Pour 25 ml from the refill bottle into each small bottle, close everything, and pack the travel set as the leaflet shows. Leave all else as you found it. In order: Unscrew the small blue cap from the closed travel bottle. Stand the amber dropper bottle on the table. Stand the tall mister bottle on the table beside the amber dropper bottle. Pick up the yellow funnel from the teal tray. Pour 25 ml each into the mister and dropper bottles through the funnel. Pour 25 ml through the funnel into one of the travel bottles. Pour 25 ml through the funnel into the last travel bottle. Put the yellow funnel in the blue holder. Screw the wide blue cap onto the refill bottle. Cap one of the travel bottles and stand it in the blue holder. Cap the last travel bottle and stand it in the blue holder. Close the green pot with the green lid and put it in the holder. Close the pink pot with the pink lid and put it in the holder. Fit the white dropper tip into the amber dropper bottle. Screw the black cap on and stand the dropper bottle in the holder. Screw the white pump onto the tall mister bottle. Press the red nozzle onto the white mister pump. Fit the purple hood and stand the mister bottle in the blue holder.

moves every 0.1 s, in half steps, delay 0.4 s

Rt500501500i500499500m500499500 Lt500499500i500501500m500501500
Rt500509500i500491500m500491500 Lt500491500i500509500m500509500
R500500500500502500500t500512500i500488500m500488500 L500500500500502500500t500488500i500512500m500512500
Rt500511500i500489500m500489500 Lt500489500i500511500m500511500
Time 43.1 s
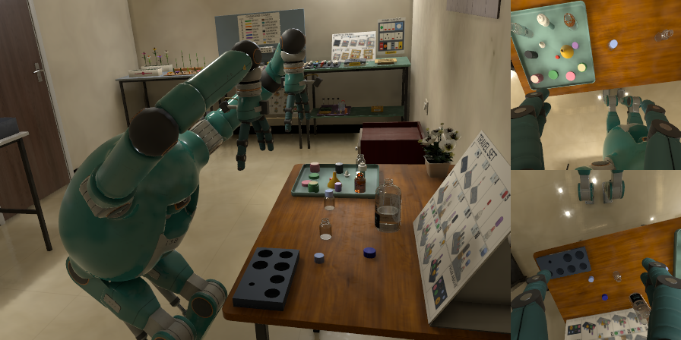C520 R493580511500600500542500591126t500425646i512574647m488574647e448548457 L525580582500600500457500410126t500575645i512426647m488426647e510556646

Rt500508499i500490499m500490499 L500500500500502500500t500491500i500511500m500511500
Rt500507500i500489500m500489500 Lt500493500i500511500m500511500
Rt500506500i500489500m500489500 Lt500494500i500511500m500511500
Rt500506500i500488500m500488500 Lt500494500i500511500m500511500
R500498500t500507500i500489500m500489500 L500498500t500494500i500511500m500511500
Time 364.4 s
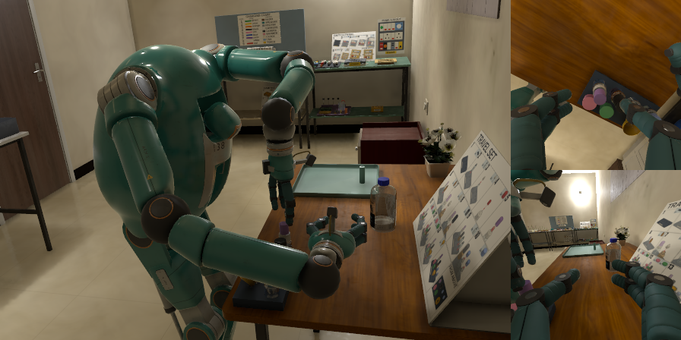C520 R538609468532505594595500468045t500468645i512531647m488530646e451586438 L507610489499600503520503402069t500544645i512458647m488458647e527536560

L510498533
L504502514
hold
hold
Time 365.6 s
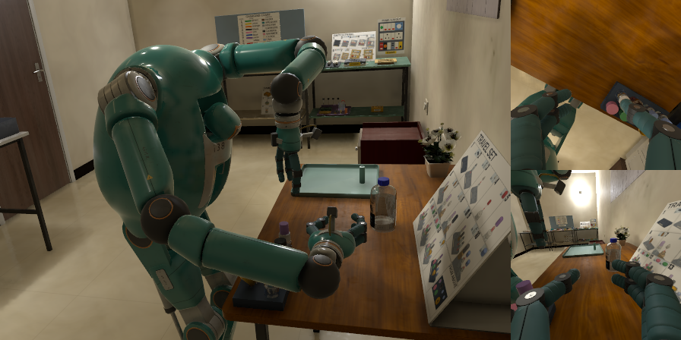C520 R538609468532505594595500468045t500468645i512531647m488530646e451586438 L513600509499600504521504402070t500544645i512457647m488457647e538529576

hold
hold
hold
hold
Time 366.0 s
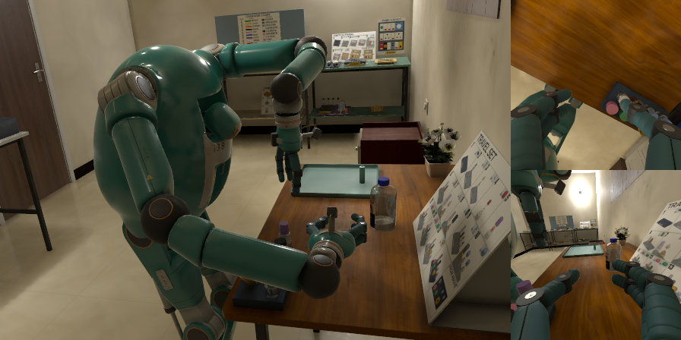C520 R538609468532505594595500468045t500468645i512531647m488530646e451586438 L513600509499600504521504402070t500544645i512457647m488457647e538529576

hold
hold
hold
hold
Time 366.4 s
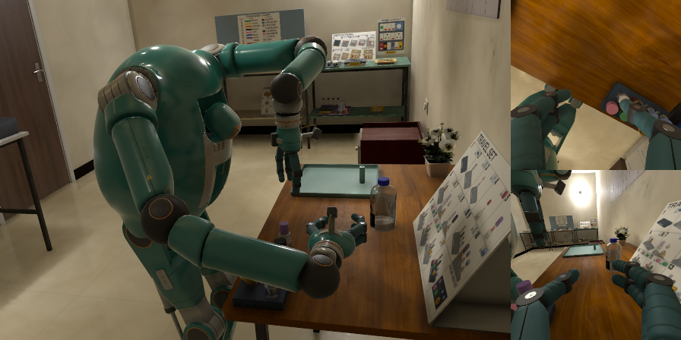C520 R538609468532505594595500468045t500468645i512531647m488530646e451586438 L513600509499600504521504402070t500544645i512457647m488457647e538529576

done
